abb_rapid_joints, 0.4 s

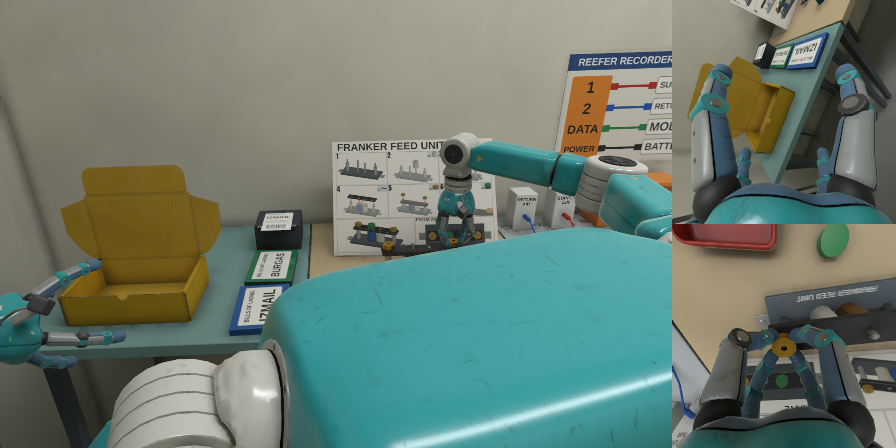R joints 80 51 -65 69 -92 94 -167, 576 -299 78, 0 -1 -100, 94 35 0, 21, tips 0 -18 123, 18 0 123, 0 17 123, -17 0 122. L joints 2 42 48 123 -82 88 -129, 373 426 182, 69 -62 -37, -71 -68 -19, 126, tips 0 73 123, 73 0 123, 0 -73 123, -73 0 123. Torso joints 399. Base. Camera -232 238 532, 88 -27 -40, -31 -95 -3
T_ROB_R: MoveAbsJ [80.3,51.3,-64.8,69.2,-91.9,94.3,-166.6], vmax, fine, tool0;
T_ROB_R: g_MoveTo 21.0;
T_ROB_R: Set_thumb [0.0,-17.7,122.9];
T_ROB_R: Set_index [17.7,0.0,122.9];
T_ROB_R: Set_middle [0.0,16.8,122.9];
T_ROB_R: Set_ring [-16.7,0.0,122.4];
T_ROB_L: MoveAbsJ [1.7,42.0,47.7,123.1,-81.8,87.7,-128.6], vmax, fine, tool0;
T_ROB_L: g_MoveTo 126.1;
T_ROB_L: Set_thumb [0.0,72.7,123.1];
T_ROB_L: Set_index [72.8,0.0,123.1];
T_ROB_L: Set_middle [0.0,-72.8,123.1];
T_ROB_L: Set_ring [-72.8,0.0,123.1];
Set_torso [398.9];
Set_base [0.0,0.0,0.0];

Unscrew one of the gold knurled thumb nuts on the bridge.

T_ROB_R: MoveAbsJ [80.4,51.3,-64.7,69.2,-91.9,94.2,-167.2], vmax, fine, tool0;
T_ROB_R: g_MoveTo 29.8;
T_ROB_R: Set_thumb [0.0,-21.6,122.3];
T_ROB_R: Set_index [21.5,0.0,122.2];
T_ROB_R: Set_middle [0.0,21.8,122.0];
T_ROB_R: Set_ring [-22.1,0.0,121.7];
Set_base [-0.1,0.0,0.0];
